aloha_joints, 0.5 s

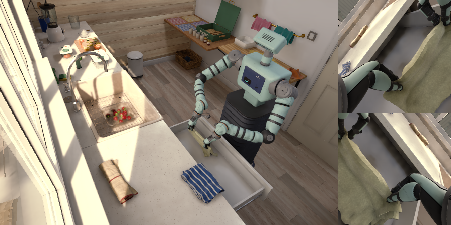R joints 51 28 -63 86 54 -82 83, 500 -56 861, -13 -2 -99, 98 14 -13, 0, tips 13 32 106, 17 44 106, 2 40 106. L joints 32 26 -36 92 47 -89 62, 498 133 859, -13 2 -99, -98 14 13, 0, tips 13 -31 106, 18 -42 106, 4 -42 106. Torso joints 335. Base. Camera 1273 835 2063, -39 -63 -67, -87 49 6
[0.559, 0.448, -0.632, 1.600, 0.822, -1.550, 1.086, 0.00, 0.013, -0.031, 0.106, 0.018, -0.042, 0.106, 0.004, -0.042, 0.106, 0.889, 0.481, -1.092, 1.497, 0.940, -1.435, 1.449, 0.00, 0.013, 0.032, 0.106, 0.017, 0.044, 0.106, 0.002, 0.040, 0.106, 0.335, 0.000, 0.000, 0.000]

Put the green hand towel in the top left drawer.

[0.649, 0.396, -0.643, 1.364, 0.848, -1.458, 0.986, 0.00, 0.015, -0.059, 0.095, 0.016, -0.026, 0.098, 0.004, -0.035, 0.102, 0.935, 0.401, -1.092, 1.251, 0.989, -1.321, 1.290, 0.00, 0.015, 0.061, 0.095, 0.016, 0.026, 0.098, 0.005, 0.031, 0.101, 0.335, 0.000, 0.000, 0.000]
